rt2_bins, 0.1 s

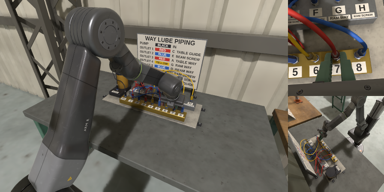R 686 -120 874, 55 4 -83, 6 -100 -1, 13. Base. Camera 27 -307 1356, 74 42 -53, 49 -87 0

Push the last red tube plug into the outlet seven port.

0 128 128 126 128 128 128 254 128 128 128
